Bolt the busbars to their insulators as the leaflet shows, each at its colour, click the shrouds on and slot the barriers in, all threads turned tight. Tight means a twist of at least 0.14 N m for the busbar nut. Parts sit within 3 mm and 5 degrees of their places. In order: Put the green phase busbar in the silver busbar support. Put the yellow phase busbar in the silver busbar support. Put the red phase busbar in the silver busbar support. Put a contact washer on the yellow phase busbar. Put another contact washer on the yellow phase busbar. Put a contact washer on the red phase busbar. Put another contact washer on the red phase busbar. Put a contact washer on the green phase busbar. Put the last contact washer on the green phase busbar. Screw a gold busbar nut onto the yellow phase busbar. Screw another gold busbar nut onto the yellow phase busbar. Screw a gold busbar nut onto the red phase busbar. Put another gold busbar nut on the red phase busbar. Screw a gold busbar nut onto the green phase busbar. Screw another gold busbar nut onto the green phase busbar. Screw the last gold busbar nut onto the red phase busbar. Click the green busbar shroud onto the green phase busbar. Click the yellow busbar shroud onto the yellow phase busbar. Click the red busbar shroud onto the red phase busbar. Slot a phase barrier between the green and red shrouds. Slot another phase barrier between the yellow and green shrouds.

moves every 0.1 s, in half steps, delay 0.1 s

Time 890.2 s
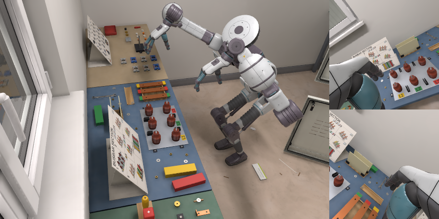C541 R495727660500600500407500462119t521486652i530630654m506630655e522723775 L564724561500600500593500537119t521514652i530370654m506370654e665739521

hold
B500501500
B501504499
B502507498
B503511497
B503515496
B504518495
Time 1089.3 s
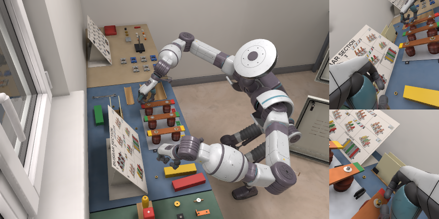C541 R477789596494600496416492447007t524539633i526578635m509554593e544746722 L510772462500600500579500438006t524461633i526423636m509446592e632759433

R541498476t502501500
R539500502t505505499
R508502533t501502499
R477500544
R459502526
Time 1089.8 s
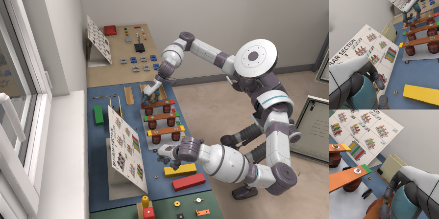C541 R482789595493600496416492447007t524539633i526579636m509554593e544745722 L510772461500600500579500438006t524461633i526423636m509446592e632759433

R463502494e490494481
R491500461
R522498453
R541500476
R541502503t506503500
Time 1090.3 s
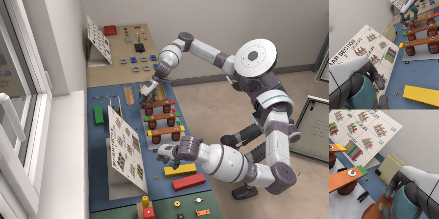C541 R480789592494600495416492447009t521536633i526578635m509554593e543744719 L510772462500600500578500438006t524461633i526423636m509446592e632758434

R509502534
R478500543e519506528
R458502525t499500500e505498507
R461500493t499500500
R491500464
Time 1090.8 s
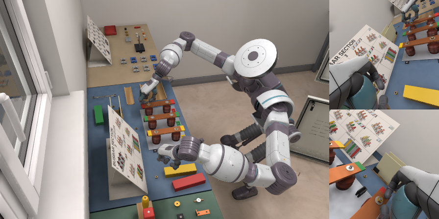C541 R478789598493600495416492447007t524539633i526578635m509554593e545745723 L510772462500600500579500438006t524461633i526423636m509446592e632759433

R524500454
R541500476
R539502502t506504500
R509502534t502502500e522502532
R479500545e521500529
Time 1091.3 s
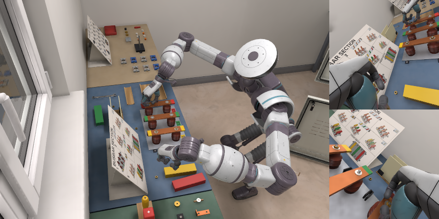C541 R484789593493600496416492447007t524539634i526578635m509554593e543745720 L510772461500600500579500438006t524461633i526423636m509446592e632759433

R458500525
R461502493
R491500461
R518500453
R522500466
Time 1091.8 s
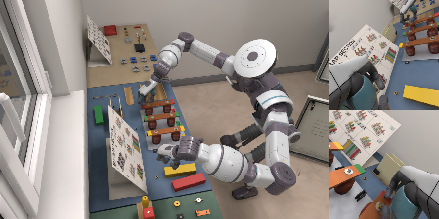C541 R477789594494600496416492447010t520536634i526578635m509554593e543745720 L510772462500600500578500438006t524461633i526423636m509446592e632759433

hold
Rt504505498
Rt502504498
R503500504
R521498511t500502499e510494512
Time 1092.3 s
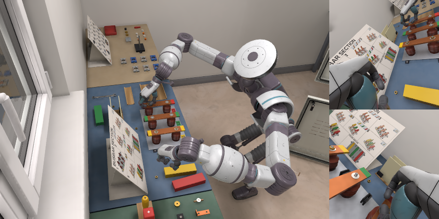C541 R480789590493600496416492447006t526539633i526578635m509554593e541745717 L510772461500600500579500438006t524461633i526423636m509446592e632759433

R532500521e518494525
R509500539t499499501
R477500544t498498501
R456502525
R461502493
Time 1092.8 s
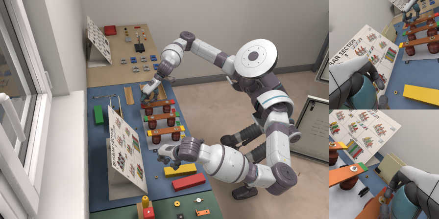C541 R480789598493600496416492447007t525539633i526579636m509554593e545745723 L510772461500600500579500438006t524461633i526423636m509446592e632759433

R491502461
R524500454e483488471
R541498476t502501500e498490495
R539500502t506503500e511498514
R508502533e519504528
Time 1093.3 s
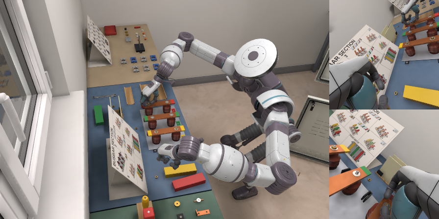C541 R483789592493600496416492447007t523538633i526578635m509554593e543744719 L510772462500600500579500438006t524461633i526423636m509446592e632758434

R477500544e519504528
R459500526
R463500492
R491502461
R522502453
